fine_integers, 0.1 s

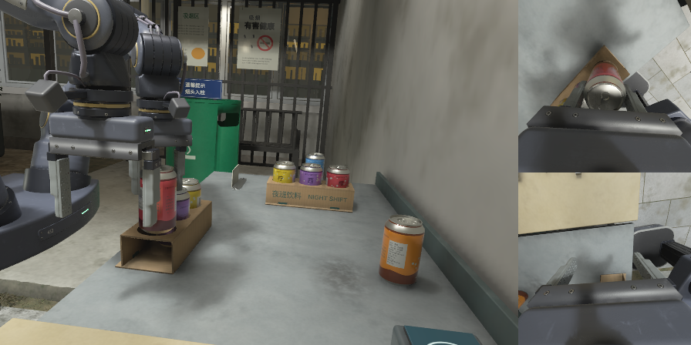R 439 -363 982, 0 0 -100, -100 8 0, 106. L 437 -162 965, 0 0 -100, -81 -58 0, 65. Base. Camera 654 -803 1142, -5 98 -21, 100 7 6
43883,-36292,98175,-21334,23020,40,10610,43743,-16208,96544,-27948,14340,40,6543,0,0,0

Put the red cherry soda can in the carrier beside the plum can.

43877,-36271,98187,-21340,23026,45,10610,43785,-16173,94966,-27945,14342,17,5940,-2,-1,-1
